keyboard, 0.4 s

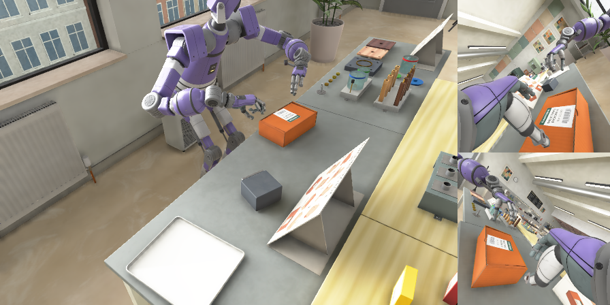R 98 748 1208, 50 87 7, 86 -50 13, 35, tips 15 22 124, 23 72 125, 6 72 125, -10 40 66. L 298 755 1412, -13 84 -52, 21 54 81, 89, tips 15 5 125, 23 -99 125, 7 -99 125, -10 -40 66. Base. Camera 925, -2 62 78, 100 3 0

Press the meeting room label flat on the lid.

L> d62 r6 w62 i2 q2
